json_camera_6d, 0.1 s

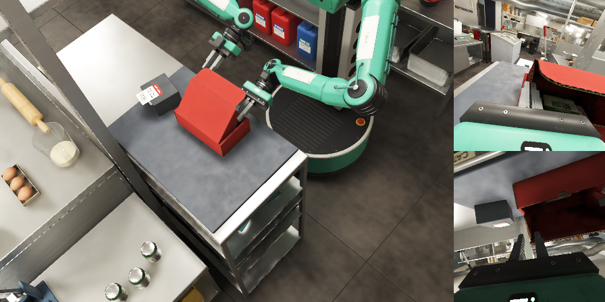R -65 -296 1489, -60 78 17, 63 59 -51, 22. L 41 -118 1426, -63 76 -16, -75 -54 38, 2. Base. Camera 2161, -14 -51 -85
{"right": {"position": [-0.065, -0.296, 1.489], "rotation": [0.499, 0.203, 0.843, 0.627, 0.587, -0.513], "gripper": 0.022}, "left": {"position": [0.041, -0.118, 1.426], "rotation": [-0.202, -0.364, -0.909, -0.749, -0.540, 0.383], "gripper": 0.002}, "base": [0.000, 0.000, 0.000]}

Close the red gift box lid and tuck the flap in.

{"right": {"position": [-0.065, -0.296, 1.489], "rotation": [0.499, 0.203, 0.843, 0.627, 0.587, -0.512], "gripper": 0.022}, "left": {"position": [0.042, -0.118, 1.428], "rotation": [-0.196, -0.365, -0.910, -0.742, -0.551, 0.381], "gripper": 0.000}, "base": [0.000, 0.000, 0.000]}
